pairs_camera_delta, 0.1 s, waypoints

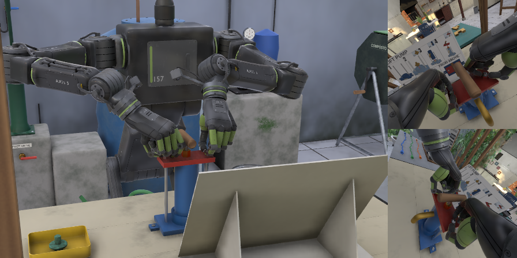R -66 72 1198, 16 92 35, 92 -2 -39, 4, tips 18 35 105, 18 63 108, 6 44 74, -10 40 66, -21 39 60. L 27 62 1228, -21 95 23, -29 -29 91, 3, tips 17 -34 107, 18 -60 108, 6 -44 74, -10 -40 66, -21 -39 59. Base. Camera 612, 1 -95 -30

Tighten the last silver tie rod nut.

R: position x=+2 y=+3 z=+0 rotation rx=+0.3 ry=-0.4 rz=-0.4 thumb thumb_x=+0 thumb_y=-2 thumb_z=+2 index index_x=+1 index_y=-3 index_z=+0 middle middle_x=+0 middle_y=+0 middle_z=+0 ring ring_x=+0 ring_y=+0 ring_z=-1 little little_x=+0 little_y=+0 little_z=-1 | L: position x=+0 y=+0 z=+0 rotation rx=+0.2 ry=-0.3 rz=+0.0 grip=-1 thumb thumb_x=+0 thumb_y=-1 thumb_z=+0 index index_x=+0 index_y=+2 index_z=+0 middle middle_x=+0 middle_y=+0 middle_z=+0 ring ring_x=+0 ring_y=+0 ring_z=+1 little little_x=+0 little_y=+0 little_z=-1 | base forward=+0 left=+0 turn_left=+0.0
